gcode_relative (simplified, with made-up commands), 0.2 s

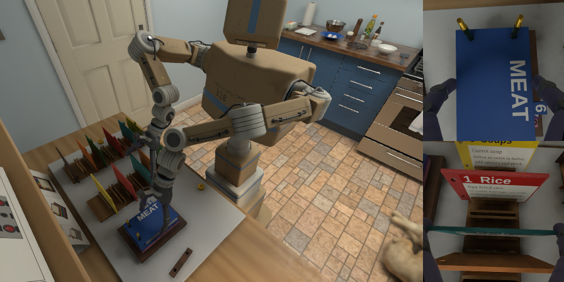R 498 -129 109, 62 0 -79, 0 -100 0, 126, tips 0 -87 138, 0 86 139. L 587 83 81, 46 2 -89, 0 -100 -2, 98, tips 0 58 146, 0 -56 147. Base. Camera 743 479 786, -55 -50 -67, -70 72 4

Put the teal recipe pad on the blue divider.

T1 M100 (thumb) 0.0 6.2 3.7
T1 M100 (index) 0.0 -9.1 3.8
T2 G91 G1 X0.4 Y0.3 Z-15.3 A0.0 B0.0 C0.0 S82.6
